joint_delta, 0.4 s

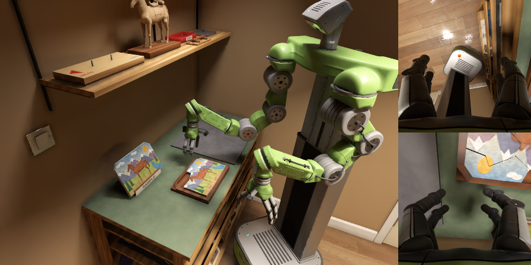R joints 19 -4 39 85 109 160 37, 470 -330 883, 5 -2 -100, 59 81 1, 69, tips 18 -43 146, 18 43 147, -18 42 146, -18 -42 147. L joints -4 -47 75 89 108 161 -129, 357 181 908, 0 0 -100, 49 -87 0, 126, tips 18 74 147, 18 -74 147, -18 -74 147, -18 74 147. Torso joints 711. Base. Camera 801 750 1680, -28 -81 -52, -95 32 1

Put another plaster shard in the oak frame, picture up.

R675477539475540465318500t500499500i500500500m500499500r500501500 L499500500500499500500500 B500500500
